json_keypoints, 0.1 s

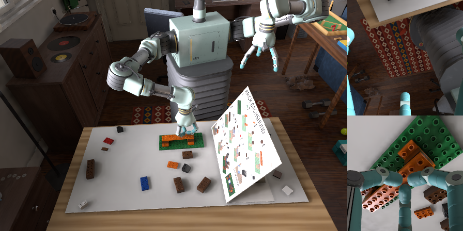R 405 -199 66, 0 0 -100, 100 3 0, 9, tips 0 -13 132, 11 6 132, -11 6 132. L 342 176 352, 0 0 -100, 0 -100 0, 142, tips 0 82 147, 71 -41 147, -71 -41 147. Base. Camera 1138 -413 906, -71 16 -68, 26 96 -5
{"right": {"points": [405.8, -198.0, 185.7, 390.8, -199.0, 65.8, 419.8, -198.1, 65.7], "thumb": [0.0, -12.7, 132.3], "index": [10.7, 6.4, 132.4], "middle": [-10.6, 6.0, 132.3]}, "left": {"points": [342.0, 176.3, 472.4, 342.0, 95.3, 352.3, 341.9, 257.4, 352.4], "thumb": [0.0, 82.0, 146.6], "index": [71.1, -41.0, 146.5], "middle": [-71.1, -41.0, 146.5]}, "base": [0.0, 0.0, 0.000]}

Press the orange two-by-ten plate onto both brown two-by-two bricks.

{"right": {"points": [410.1, -176.2, 182.4, 395.0, -176.7, 62.5, 424.5, -175.8, 62.4], "thumb": [0.0, -13.2, 132.2], "index": [10.9, 6.8, 132.6], "middle": [-11.2, 6.6, 132.9]}, "left": {"points": [341.9, 176.5, 472.3, 341.9, 95.5, 352.2, 341.8, 257.6, 352.4]}, "base": [0.0, 0.1, 0.000]}
